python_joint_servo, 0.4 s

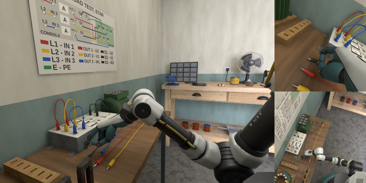R joints 17 19 122 21 -83 21, 517 -260 29, 15 21 -97, 99 -9 13, 0, tips 33 78 94, 29 110 122, 5 40 64, -10 38 59, -22 37 54. Torso joints 246. Base. Camera 291 123 306, 25 -95 -17, -97 -25 -2
arm.servo_j([0.289, 0.327, 2.133, 0.374, -1.454, 0.364])
arm.gripper.move(0.000)
arm.move_thumb(0.033, 0.078, 0.094)
arm.move_index(0.029, 0.110, 0.122)
arm.move_middle(0.005, 0.040, 0.064)
arm.move_ring(-0.010, 0.038, 0.059)
arm.move_little(-0.022, 0.037, 0.054)
torso.move(0.246)
base.move(0.000, 0.000, 0.000)

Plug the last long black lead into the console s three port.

arm.servo_j([0.468, 0.526, 1.991, 0.826, -1.534, 0.416])
arm.move_ring(-0.009, 0.038, 0.059)
